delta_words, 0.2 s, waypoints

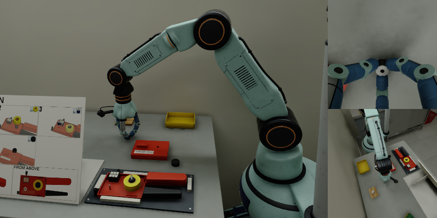R -162 484 757, -1 100 1, 14 0 99, 14, tips 0 -15 146, 13 7 146, -14 8 146. Camera 508, -1 44 90, 100 3 0

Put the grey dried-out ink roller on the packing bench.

R right 0 tipaway 0 open 10t500494499i505503500m497502499
